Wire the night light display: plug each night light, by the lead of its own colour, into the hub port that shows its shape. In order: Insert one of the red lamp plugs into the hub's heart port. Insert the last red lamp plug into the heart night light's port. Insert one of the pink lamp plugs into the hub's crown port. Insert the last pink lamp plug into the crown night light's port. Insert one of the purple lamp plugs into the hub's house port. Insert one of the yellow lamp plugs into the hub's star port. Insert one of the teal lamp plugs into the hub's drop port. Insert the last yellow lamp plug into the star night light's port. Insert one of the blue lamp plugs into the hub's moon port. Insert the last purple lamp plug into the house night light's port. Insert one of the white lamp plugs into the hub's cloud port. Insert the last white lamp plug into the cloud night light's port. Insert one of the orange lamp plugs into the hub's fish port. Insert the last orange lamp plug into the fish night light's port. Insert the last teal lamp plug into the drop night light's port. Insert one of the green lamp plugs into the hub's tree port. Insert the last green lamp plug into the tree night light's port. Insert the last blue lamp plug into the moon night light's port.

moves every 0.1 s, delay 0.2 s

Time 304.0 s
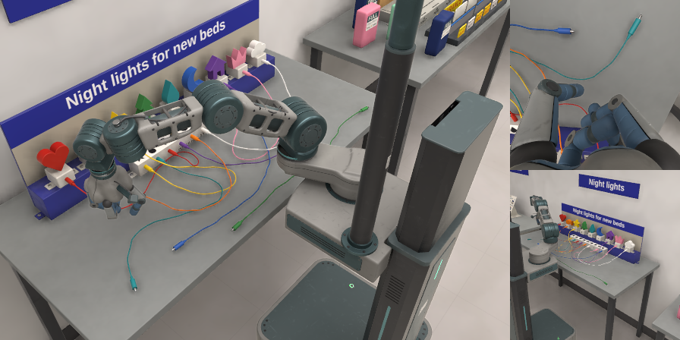C542 R409732470498599514400498496018t500461657i484500627m500498644r522500596e476662483

R494502494499522504500e498496493
R494502492499524504500e499495491
R495503491499526505500e500496491
R496503490498529506500e500495492
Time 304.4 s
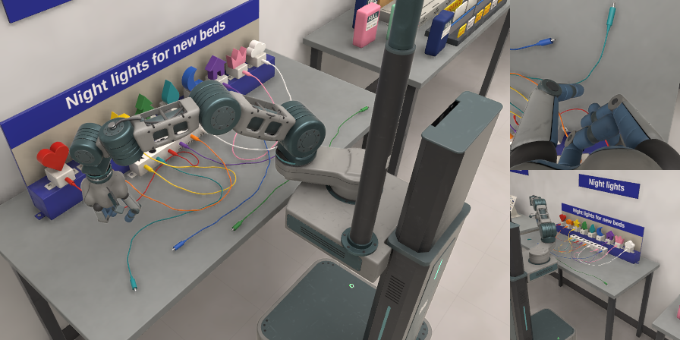C542 R406733467497599514403494524018t500461657i484500627m500498644r522500596e474660480

R496503490498531506500e501495490
R497503489497533505500e501494488
R499505487497534505500e503494487
R501505487496535506500e504493487
